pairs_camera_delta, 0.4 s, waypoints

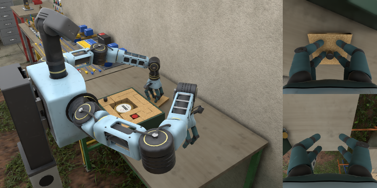R 167 180 1025, 3 85 53, 54 43 -72, 44, tips 19 -31 131, 19 30 131, -19 30 131, -19 -31 131. L 77 24 1517, 3 85 53, -78 -31 54, 29, tips 19 23 131, 19 -22 131, -19 -16 133, -19 17 133. Base. Camera 1660, -3 -85 -53

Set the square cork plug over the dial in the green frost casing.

R: position x=+0 y=+0 z=+0 rotation rx=-0.1 ry=+0.0 rz=+0.0 grip=+1 index index_x=+0 index_y=+0 index_z=+0 middle middle_x=+0 middle_y=-1 middle_z=+0 ring ring_x=+0 ring_y=+0 ring_z=+0 | L: position x=-2 y=-23 z=-15 rotation rx=+0.0 ry=+0.6 rz=+0.5 grip=+1 thumb thumb_x=+0 thumb_y=+0 thumb_z=+0 index index_x=+0 index_y=+0 index_z=+0 middle middle_x=+0 middle_y=+14 middle_z=-4 ring ring_x=+0 ring_y=-13 ring_z=-2 | base forward=+0 left=+0 turn_left=+0.0
